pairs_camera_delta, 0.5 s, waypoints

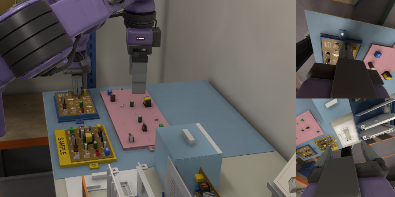R -24 -45 935, -4 90 44, 9 44 -89, 94. L -257 -31 1527, -4 90 44, 96 -8 26, 4. Base. Camera 1484, 4 -90 -44

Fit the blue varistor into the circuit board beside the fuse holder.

R: position x=+0 y=+0 z=+0 | L: position x=+0 y=+0 z=+0 rotation rx=-0.1 ry=-0.1 rz=+0.0 grip=+15 | base forward=+0 left=+0 turn_left=+0.0
